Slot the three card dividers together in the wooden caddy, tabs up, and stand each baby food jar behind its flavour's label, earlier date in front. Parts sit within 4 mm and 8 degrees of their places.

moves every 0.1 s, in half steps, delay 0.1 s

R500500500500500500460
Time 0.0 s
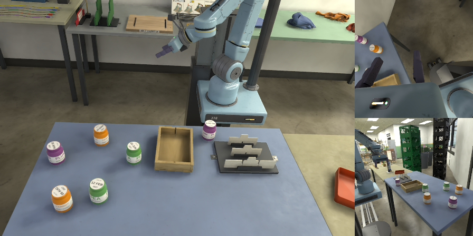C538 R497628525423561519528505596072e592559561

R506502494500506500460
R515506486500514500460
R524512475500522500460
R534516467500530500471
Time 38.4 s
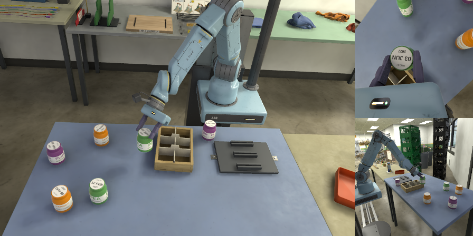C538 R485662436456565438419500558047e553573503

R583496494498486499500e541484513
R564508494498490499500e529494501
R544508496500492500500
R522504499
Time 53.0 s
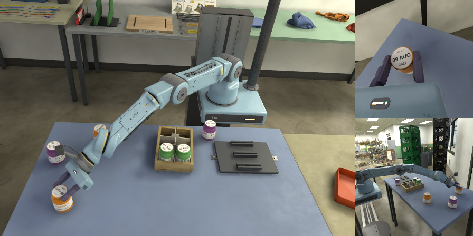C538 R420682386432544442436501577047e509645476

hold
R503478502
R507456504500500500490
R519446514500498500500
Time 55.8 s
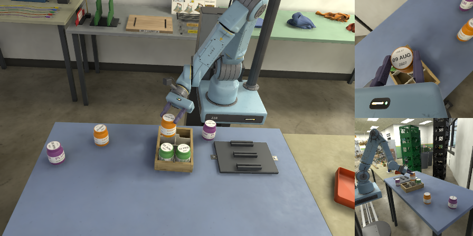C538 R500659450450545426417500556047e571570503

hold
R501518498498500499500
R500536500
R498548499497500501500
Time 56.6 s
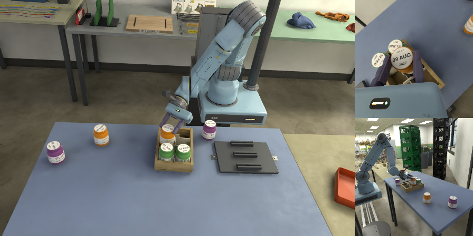C538 R500673450450543425417501556047e567581486

R500540500
R500530500
R502520501
hold
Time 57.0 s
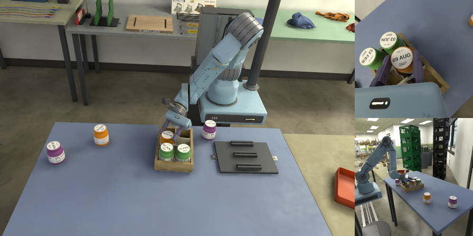C538 R500680450450543425417501556047e565588480

hold
R500502500500500500512
hold
hold
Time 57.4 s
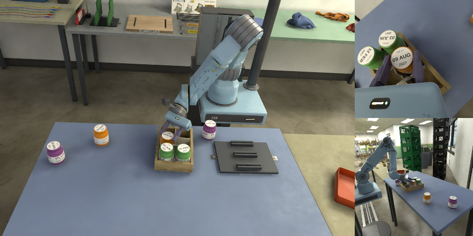C538 R500681450450543425417501556054e565588479

hold
hold
hold
R499478502
R492458502
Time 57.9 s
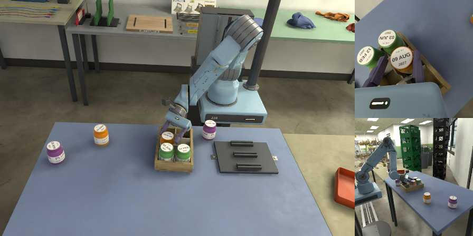C538 R500679450450543425417501556059e566587481

R464454506504504498500
R434466509509510494500
R412478514510514492500
R402488515510516492500
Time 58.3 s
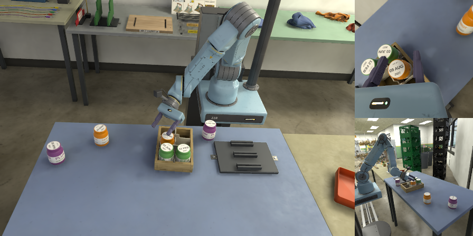C538 R487671452447548430421501561059e561580489

R400496514510518492500
R400498514510516492500
R399498516510516492500
R401500517510516492500
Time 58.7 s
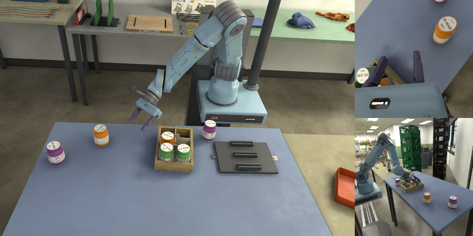C538 R465670456442557441429501571059e549582491

R401506517510516492500
R402512515510516492500
R413514513510514492500
R424516513509512494500
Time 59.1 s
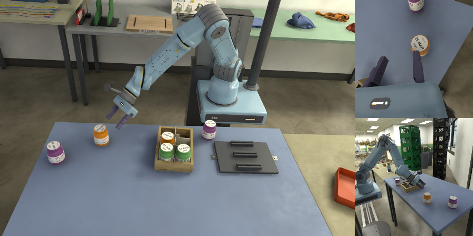C538 R444672460440564453438500578059e535586493

R444512511505510496500
R465508504502506497500
R483502501
hold
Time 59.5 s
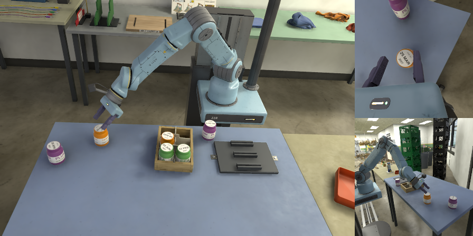C538 R435674462440567457442500582059e528589495

hold
hold
hold
R502520501501502498500
R504540500
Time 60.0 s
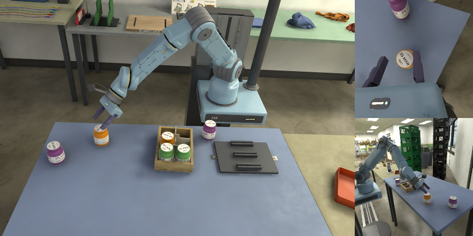C538 R435676462440567458443500582059e527590494

R504542498
R504532498
R502520497
hold
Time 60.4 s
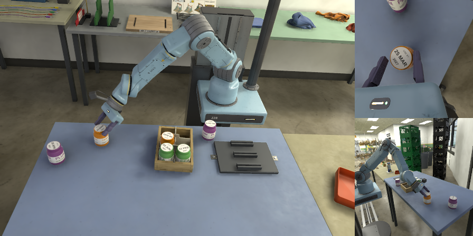C538 R436683461440568458443500582059e527595489

hold
hold
R500500500500500500483
R501500498
hold
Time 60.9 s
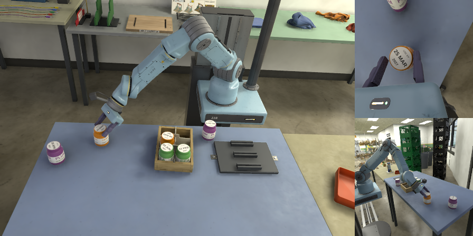C538 R436683461440568458443500582050e527595489

hold
hold
hold
R500500500498500499490
hold
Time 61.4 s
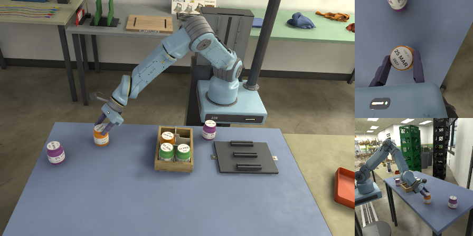C538 R436683461440568458443500582048e527595489

hold
R504476500500500500500
R513452498500498500500e512460535
R540436496500494500500e530442544
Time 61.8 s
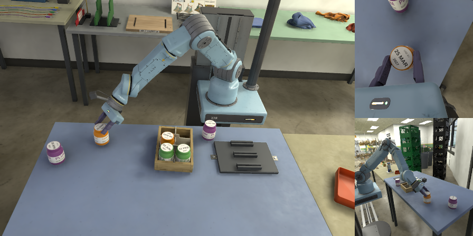C538 R437678460440568457442500582047e528591492

R568434492500488500500e551436543
R586434489500484500500e561436546
R591436489498484499500e562438552
R592442488498484499500e559444552
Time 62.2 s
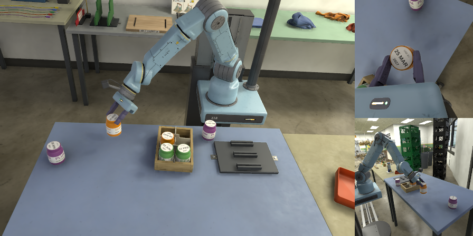C538 R454664458445568451434500575047e541577502

R597450486500484500500e559450552
R602464487500482500500e557458549
R606476487498482499500
R609486486498482499500
